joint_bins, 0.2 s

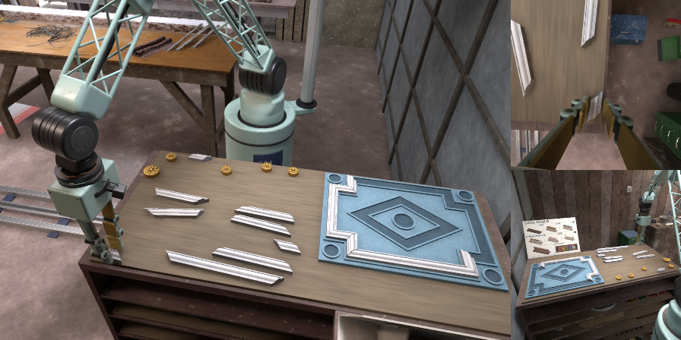R joints 43 37 94 0 49 -102, 619 -558 48, 0 1 -100, 85 -53 -1, 34. Torso joints 24. Base. Camera 1277 -378 786, -74 21 -64, 26 96 1

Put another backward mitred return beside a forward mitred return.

128 129 128 128 127 128 50 128 128 128 128
